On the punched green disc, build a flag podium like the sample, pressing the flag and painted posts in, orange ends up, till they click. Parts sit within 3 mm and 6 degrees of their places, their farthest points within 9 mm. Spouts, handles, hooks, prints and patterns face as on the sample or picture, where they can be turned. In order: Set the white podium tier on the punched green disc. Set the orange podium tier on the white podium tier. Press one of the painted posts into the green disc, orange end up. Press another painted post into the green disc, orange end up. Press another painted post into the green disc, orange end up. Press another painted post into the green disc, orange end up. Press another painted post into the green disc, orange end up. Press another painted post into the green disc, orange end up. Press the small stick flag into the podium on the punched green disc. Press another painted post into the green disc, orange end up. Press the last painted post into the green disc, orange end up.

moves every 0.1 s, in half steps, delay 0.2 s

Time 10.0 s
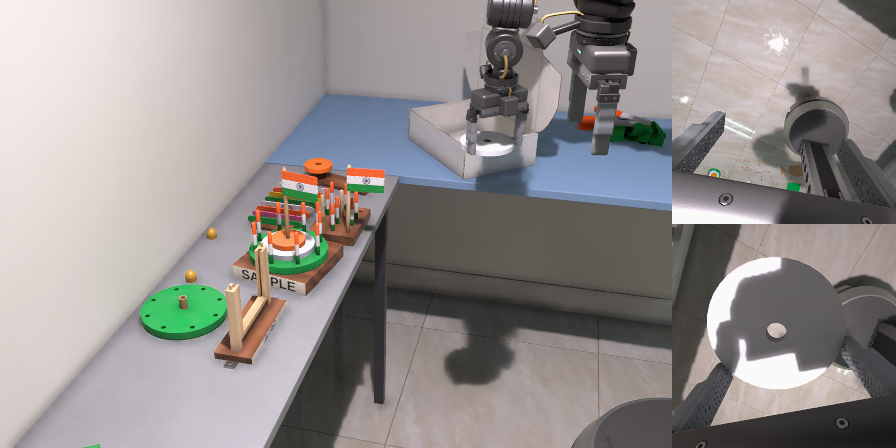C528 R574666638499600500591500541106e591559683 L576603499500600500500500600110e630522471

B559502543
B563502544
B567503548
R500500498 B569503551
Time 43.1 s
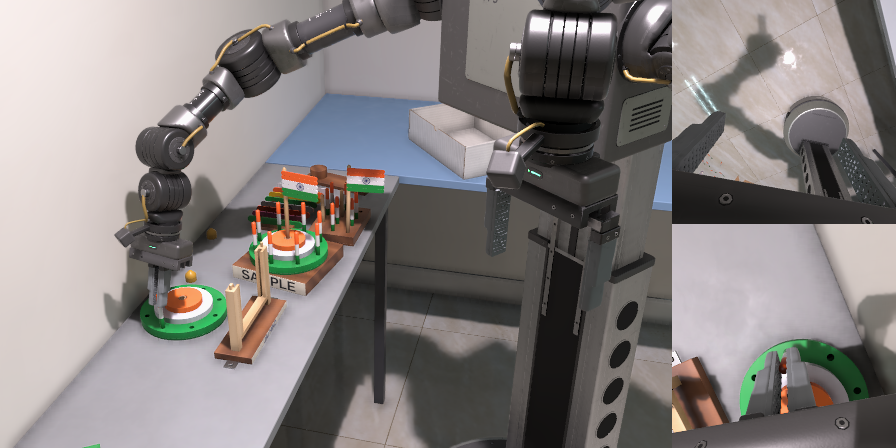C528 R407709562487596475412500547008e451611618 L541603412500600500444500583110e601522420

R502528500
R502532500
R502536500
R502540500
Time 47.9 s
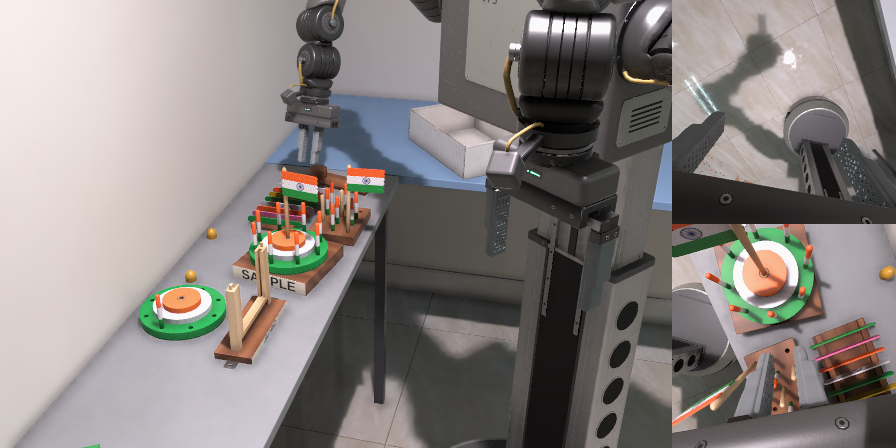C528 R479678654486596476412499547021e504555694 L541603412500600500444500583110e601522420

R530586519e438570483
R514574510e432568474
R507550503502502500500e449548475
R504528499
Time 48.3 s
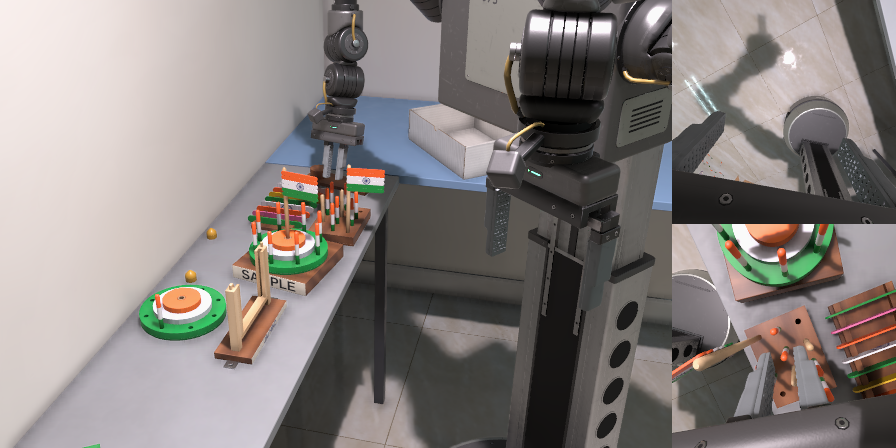C528 R490693661487596475412500547021e497565693 L541603412500600500444500583110e601522420

hold
hold
hold
R498500500
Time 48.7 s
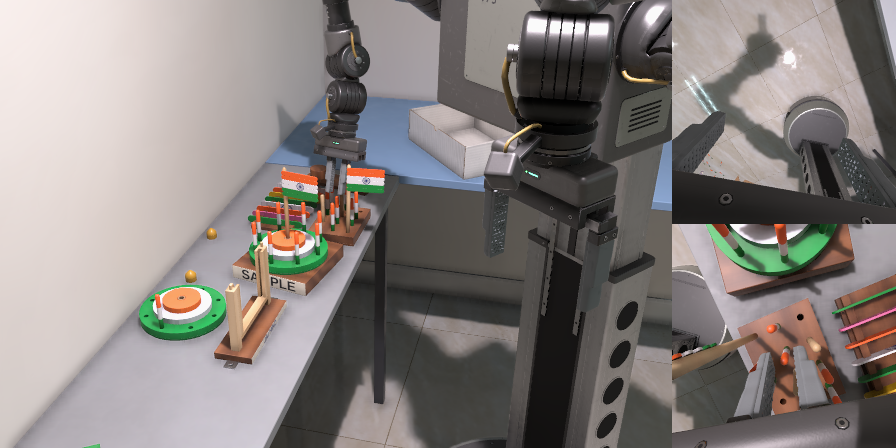C528 R491701661487596476412500547021e490573690 L540603412500600500444500583110e601522420

hold
hold
R498500500
hold
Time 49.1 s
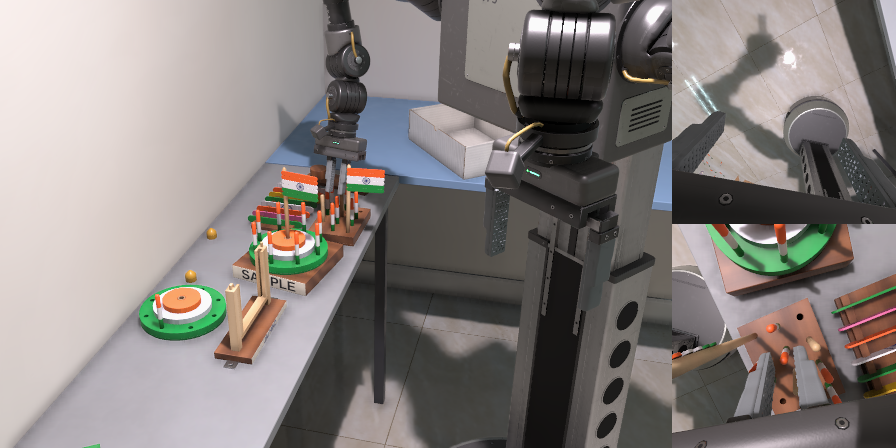C528 R491700661487596476412499548021e490573690 L540603412500600500444500583110e601522420

hold
hold
R502506500
R506514501
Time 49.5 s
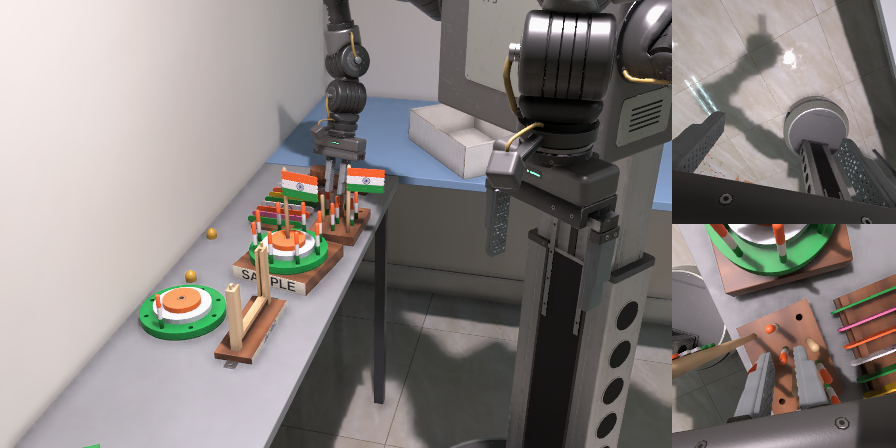C528 R491701661486596476412499548021e490573690 L540603412500600500444500583110e601522420

R506526501
R504536501
R502534500
R500524500
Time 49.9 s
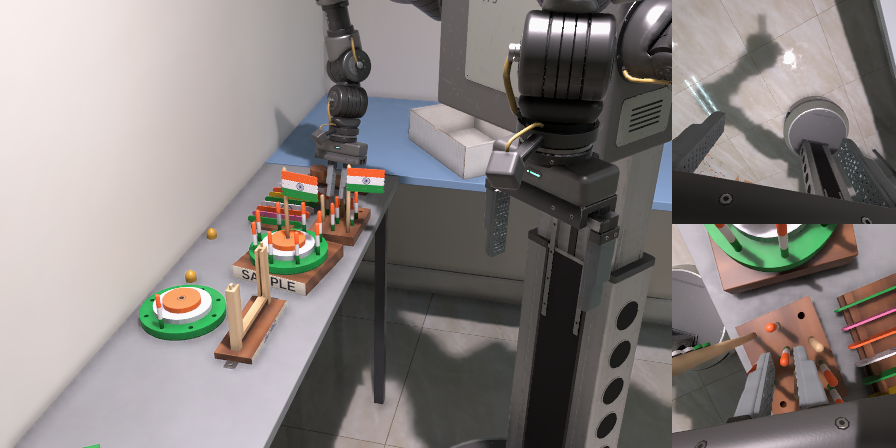C528 R491704661486596476412499548021e489576689 L540603412500600500444500583110e601522420

hold
hold
hold
hold
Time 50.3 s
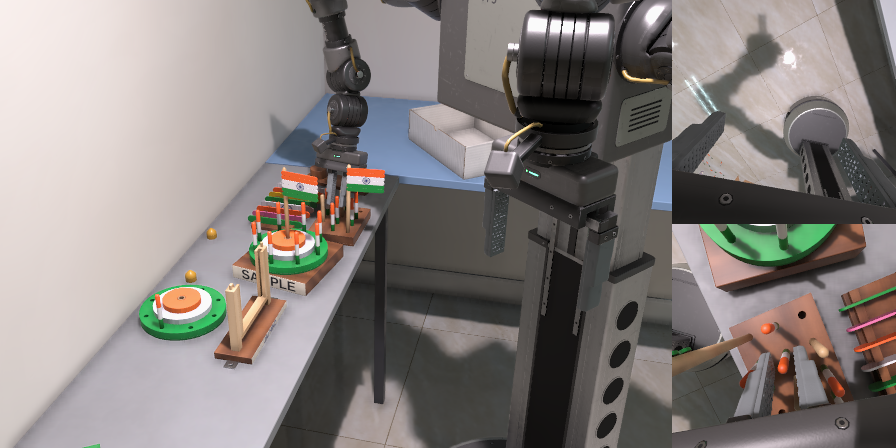C528 R491709661487596476412500548021e486581686 L540603412500600500444500583110e601522420

hold
R502500500
hold
hold
hold
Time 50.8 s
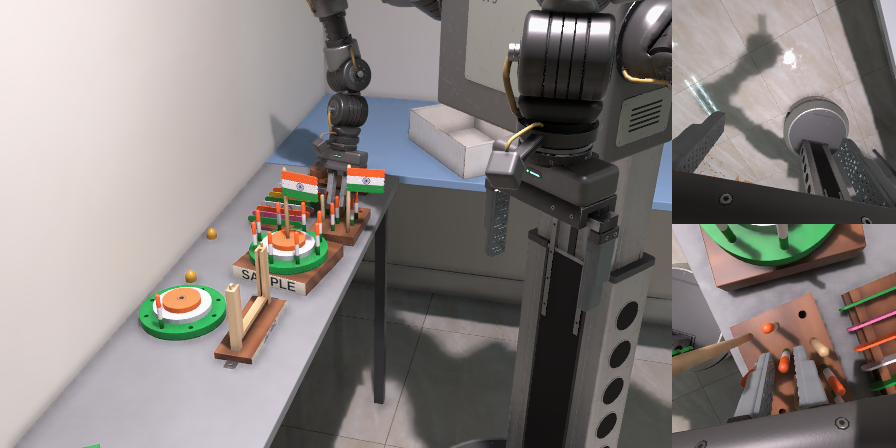C528 R492708661486596476412499548021e486581686 L540603412500600500444500583110e601522420

R500500500500500500480
hold
hold
hold
hold
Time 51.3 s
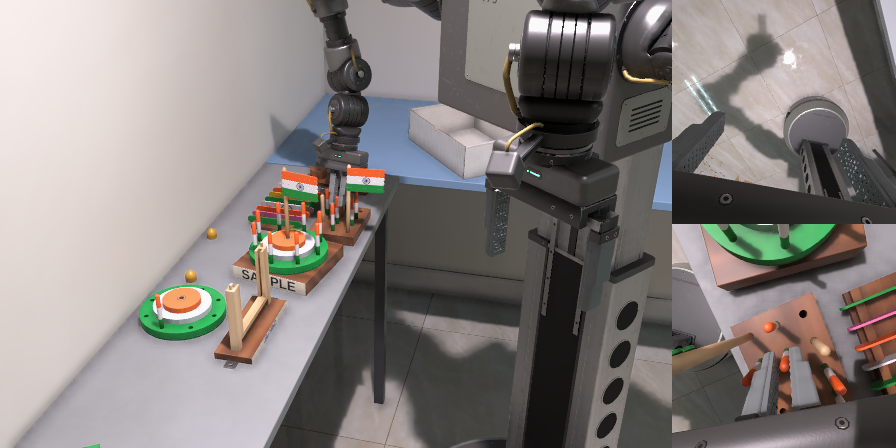C528 R492708661486596476412499548008e486581686 L540603412500600500444500583110e601522420

hold
R500494500
R500486500
R500470500
R500456500
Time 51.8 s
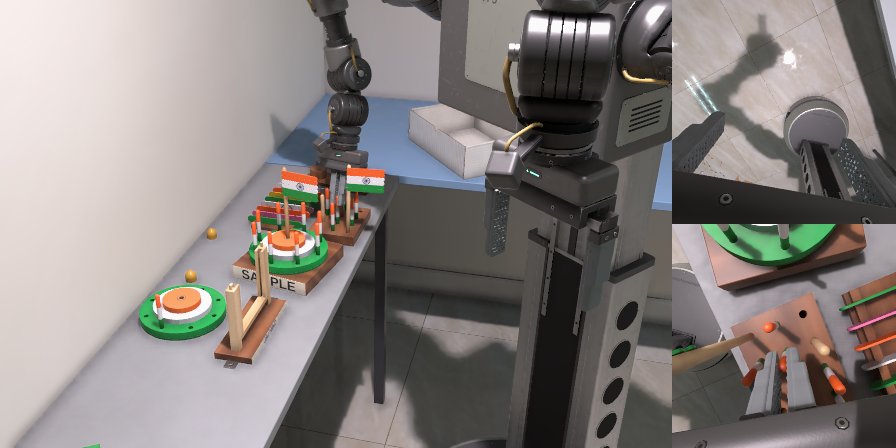C528 R492708661486596476412499548008e486581687 L540603412500600500444500583110e601522420

R498434498
R489412498e544410520
R473404495e548400515
R449410489
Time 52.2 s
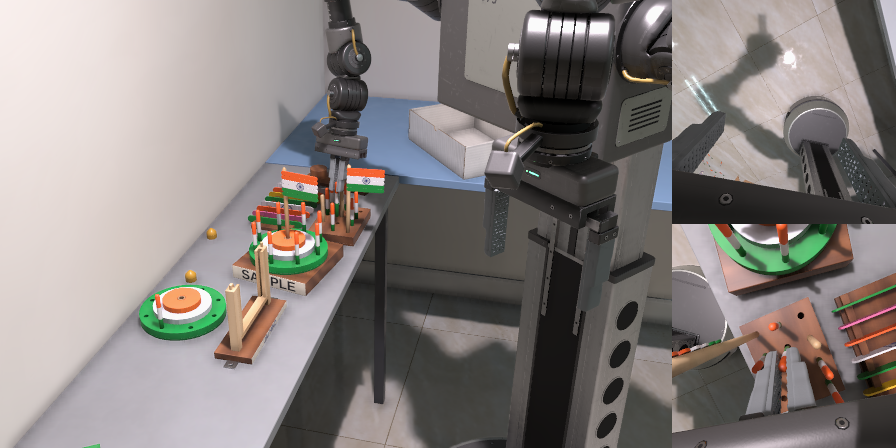C528 R491697661486596476412499548008e491571690 L540603412500600500444500583110e601522420

R423434482
R403466480
R390494476
R387510472498502500500
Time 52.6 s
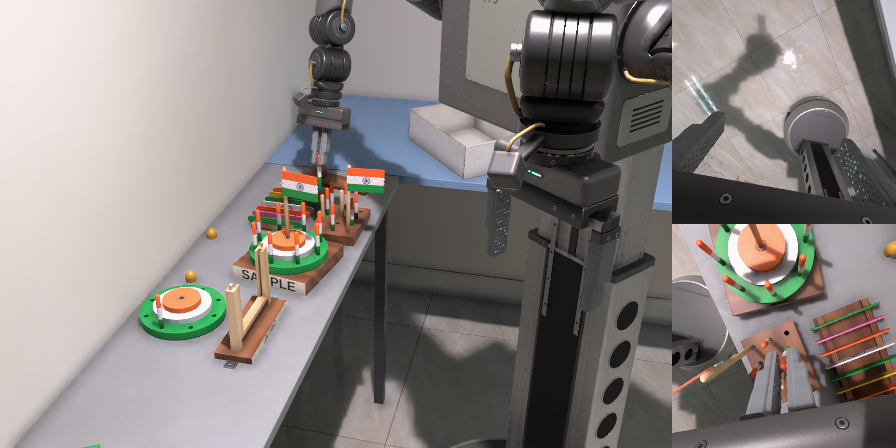C528 R480680659486596476412499547008e499554692 L541603412500600500444500583110e601522420

R391514463500506500500
R397514452500512500500
R405512440500516500500
R410514431500520500500
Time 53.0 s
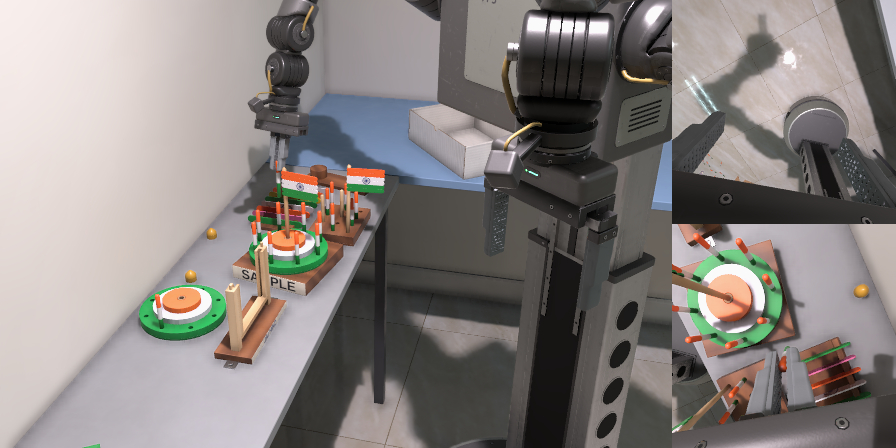C528 R456682652486596476413500550008e493560690 L540603413500600500444500583110e601522420

R419514424502522500500
R425516414502522502500
R430516409500524502500
R436516406500524500500
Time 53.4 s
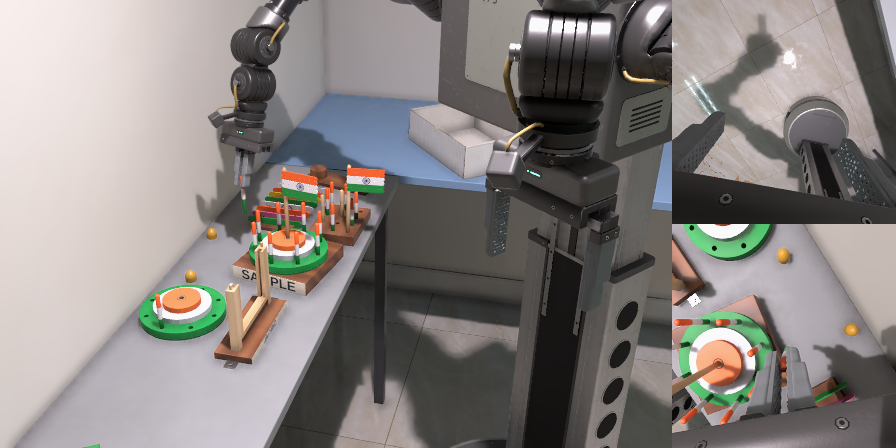C528 R438685637483596478421500562008e483573685 L540603412500600500444500583110e601522420

R440514406500526500500
R441514403500526502500e444560431
R441514405500524502500e445554425
R439514404500524500500e446550417
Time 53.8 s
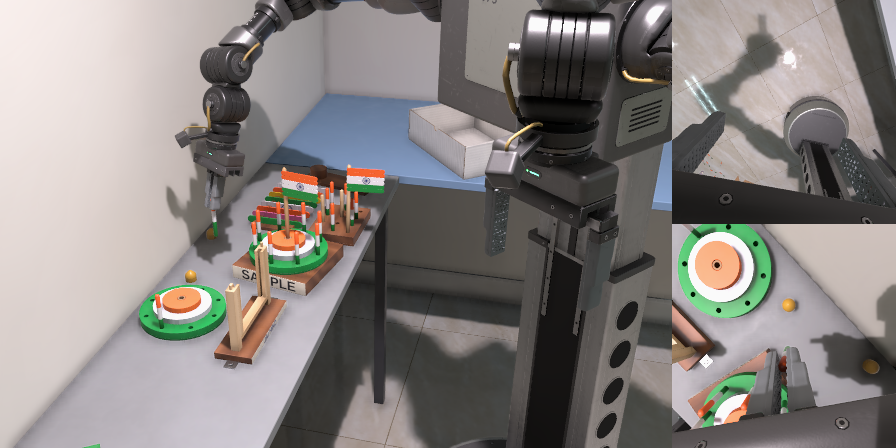C528 R425688618480596482434500575008e472588675 L540603412500600500444500583110e601522420

R441514403500524500500
R441512405500522500500
R443512403500520500500
R443514403500520500500
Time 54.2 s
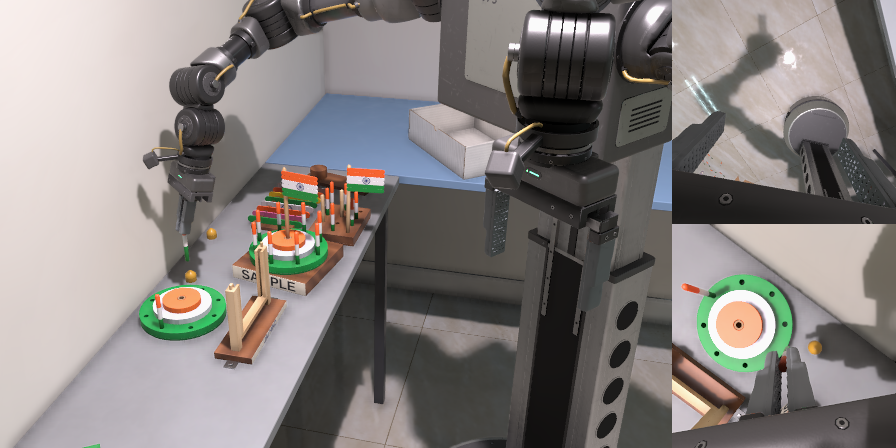C528 R413691598477596485448500585008e461599657 L540603412500600500444500583110e601522420

R446522408500516502500
R452534419500512502500
R465538444
R480534471
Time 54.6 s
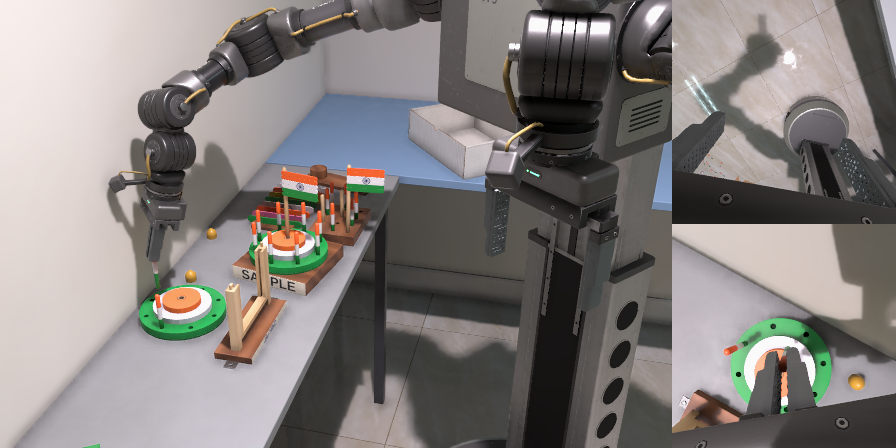C528 R401695578475596488459501591008e453607635 L540603412500600500444500583110e601522420

R493524493
R500512500500500500500
hold
hold
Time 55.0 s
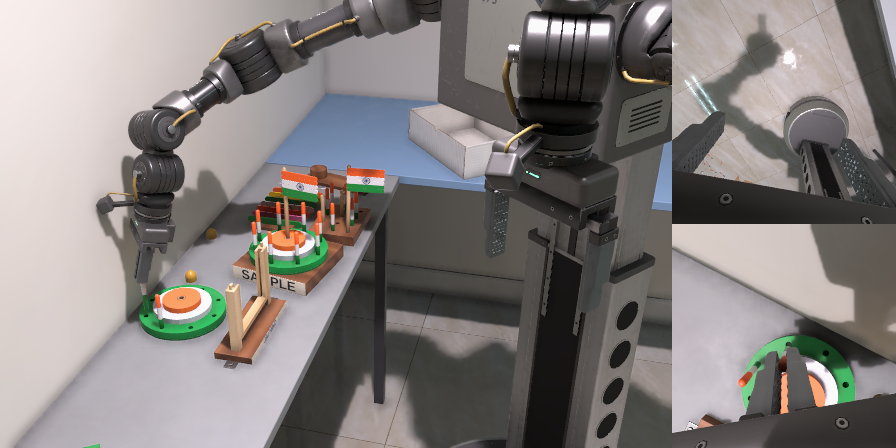C528 R397702572475596489461500592008e452611623 L540603412500600500444500583110e601522420

hold
R500502500
R496506501
R494508501
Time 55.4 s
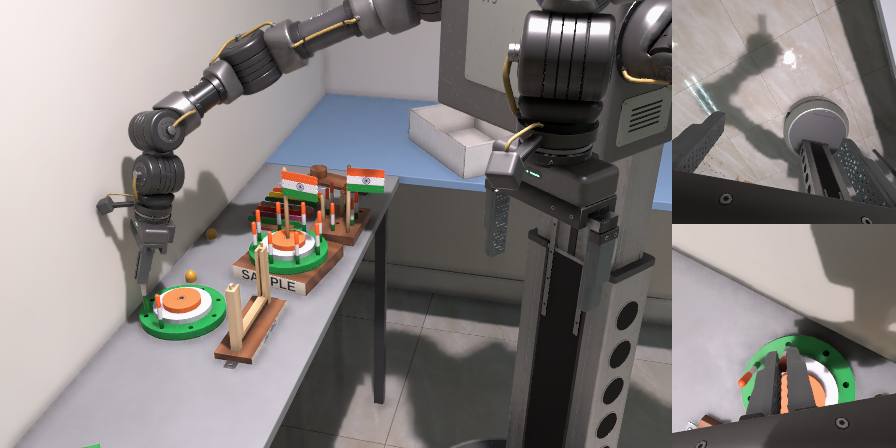C528 R397702572475596489461500592008e452611623 L540603412500600500444500583110e601522420

R496510501
R500510500
R502512500
R500512500
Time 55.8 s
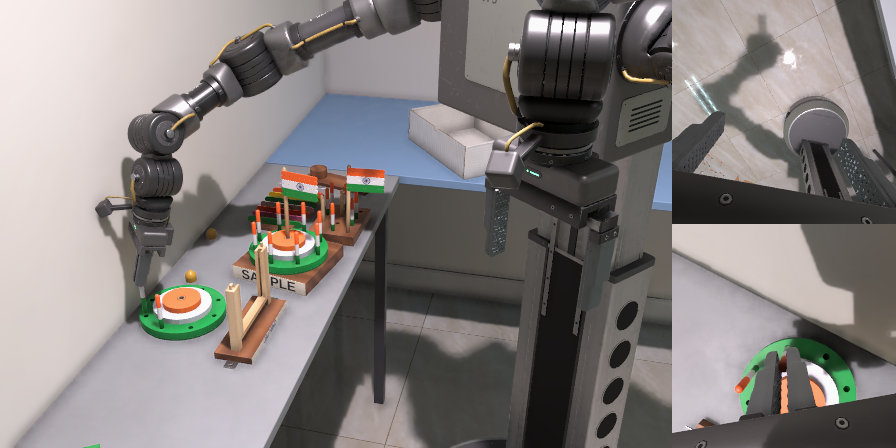C528 R397704572475596489461500592008e452612622 L540603412500600500444500583110e601522420

R500512500
R500512502
R500512502
R500512500
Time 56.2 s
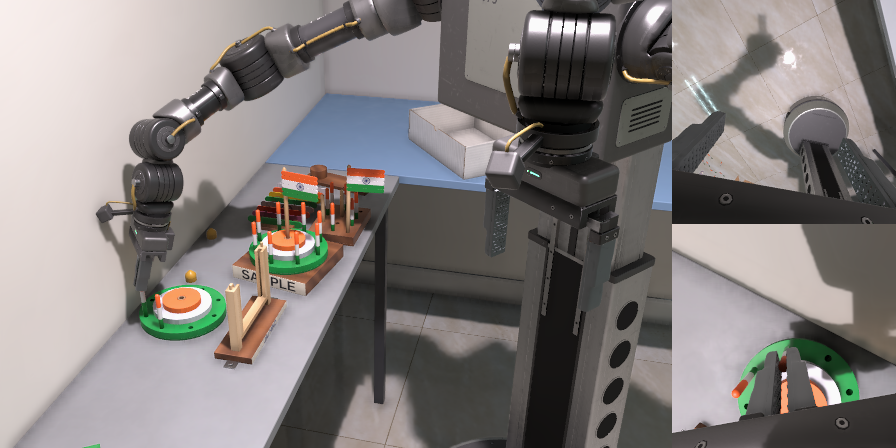C528 R396706572475596489461500592008e453613621 L540603412500600500444500583110e601522420

R502510500
R502510500
R500510500e499498494
R500512500
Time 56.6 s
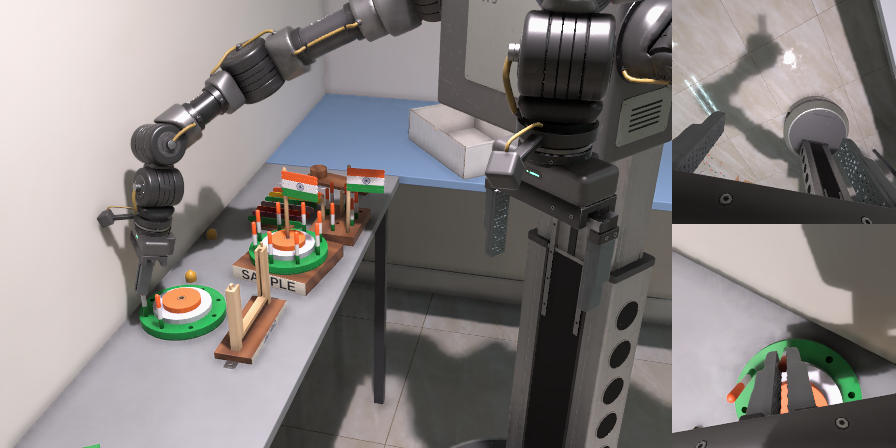C528 R397708572475596489461500592008e453615620 L540603412500600500444500583110e601522420

R500518500
R500522500
R500526500
R500530500
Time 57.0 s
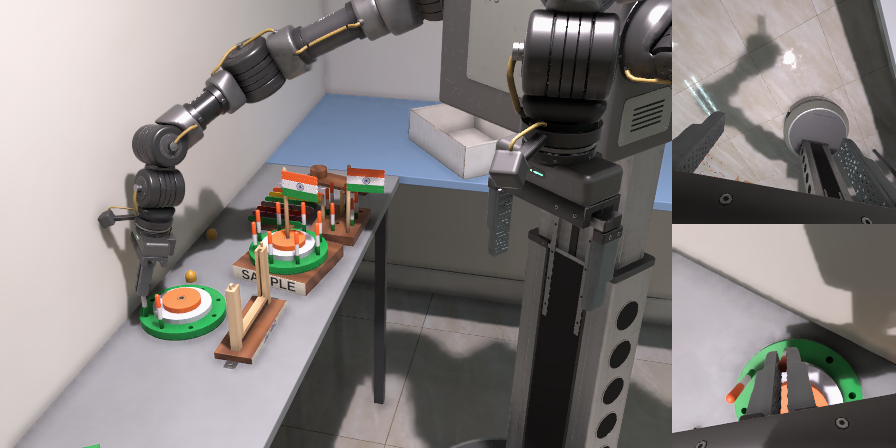C528 R397709572474596489461500592008e453614619 L541603412500600500444500583110e601522420

R500534500
R500538500
R494506499
R496506501
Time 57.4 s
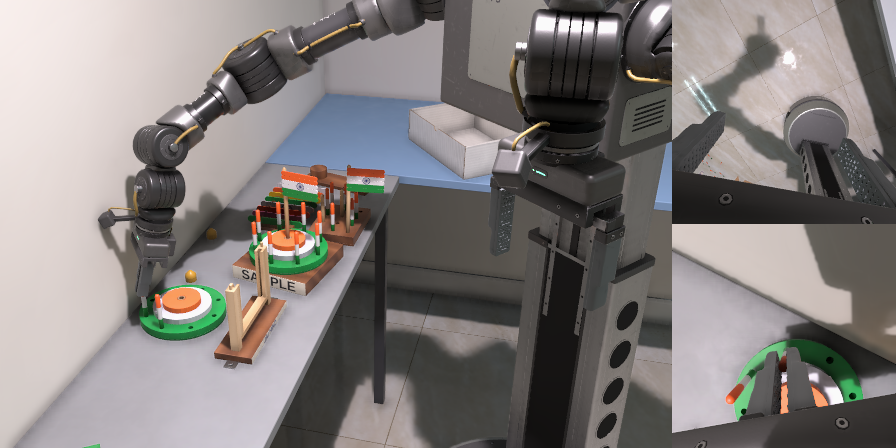C528 R397709572474596489461500592008e453614618 L542603412500600500444500583110e601522420

hold
hold
hold
hold
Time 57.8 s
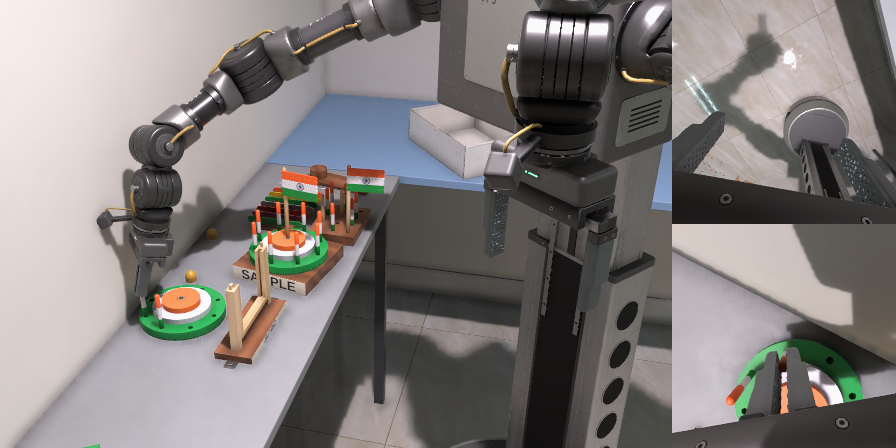C528 R396709572476596489461501592008e453614618 L540603412500600500444500583110e601522420

R498502500
hold
hold
hold
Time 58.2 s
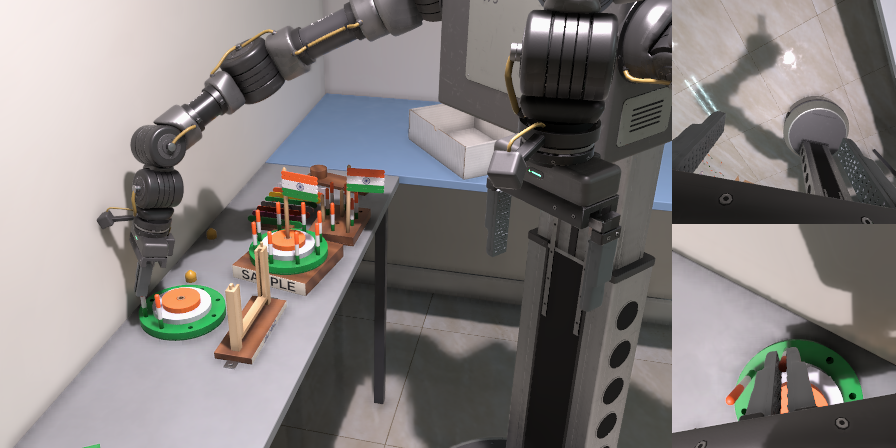C528 R396709572475596489461500592008e453614619 L541603412500600500444500583110e601522420

hold
R500500500
hold
hold
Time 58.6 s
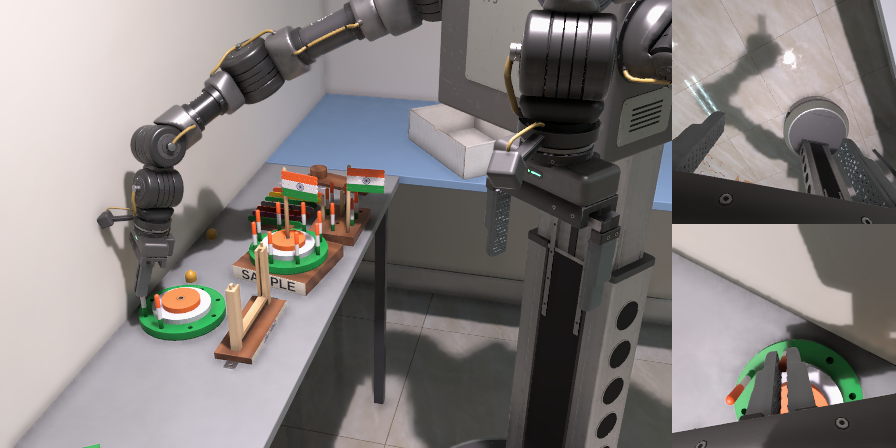C528 R396709572475596489461500592008e453614619 L541603412500600500444500583110e601522420

hold
R500500500500500500513
hold
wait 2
R500496500
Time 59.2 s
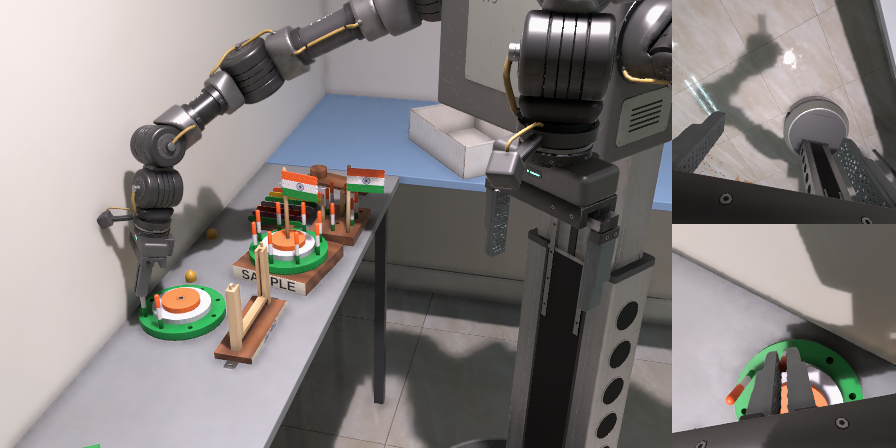C528 R396709572475596489461500592013e453614619 L540603412500600500444500583110e601522420

R502488502
R507472505
R510454510
R521442523502496500500
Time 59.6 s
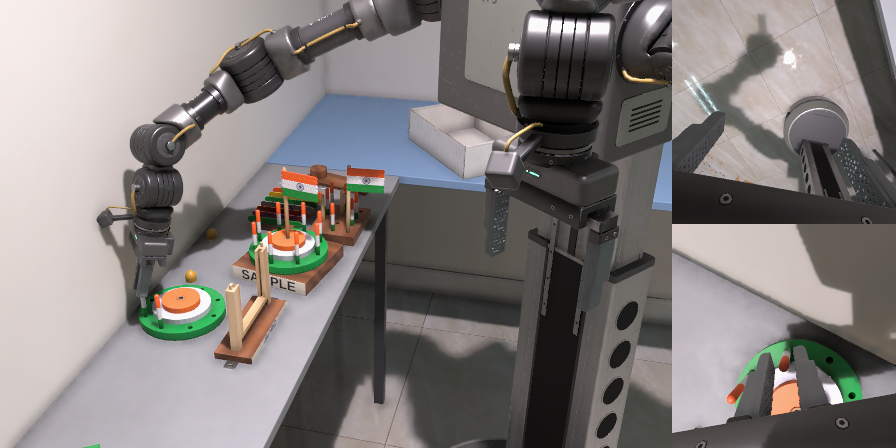C528 R396708572475596489461500592021e453614619 L540603412500600500444500583110e601522420

R541444545502494498500
R559454566501490496500
R570464580501488496500
R575470584501488494500
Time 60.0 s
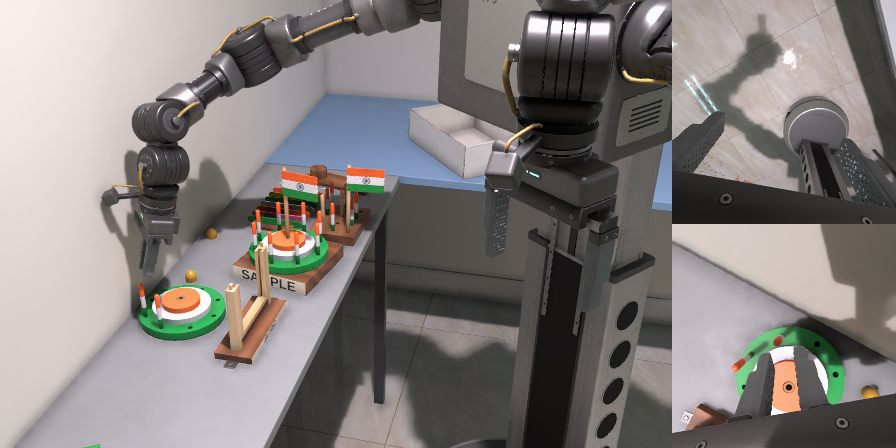C528 R401698577475596489459500591021e453609630 L540603412500600500444500583110e601522420

R575474584503488493500e532458596
R574476582503486493500
R577478585503484493500
R579478585503484493500
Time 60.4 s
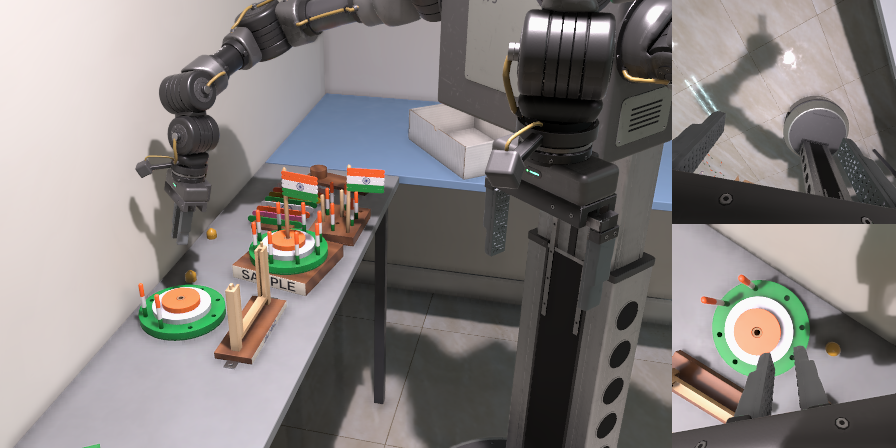C528 R416691594479597489451500587021e458602651 L540603413500600500444500583110e601522420

R577478583505484493500
R577476585505484493500
R575478586503484493500
R575478584503484493500
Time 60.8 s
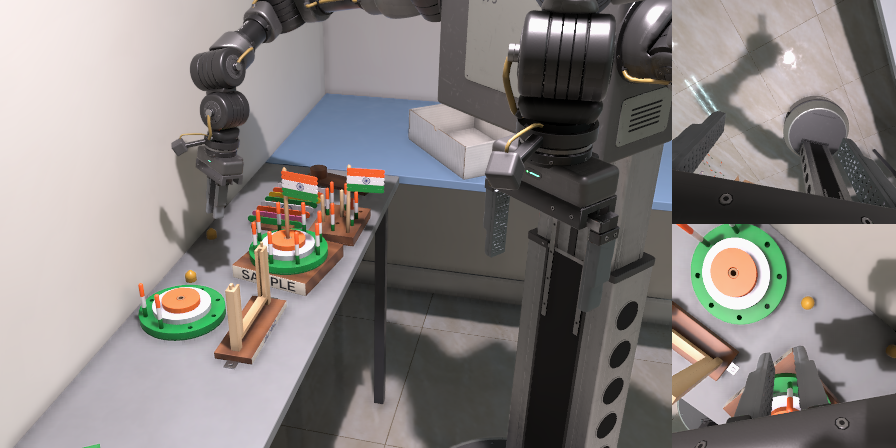C528 R431686611484598489442499581021e467592668 L540603412500600500444500583110e601522420

R577476583505482493500
R575476584505482495500
R575476584505484495500
R575476584505484495500
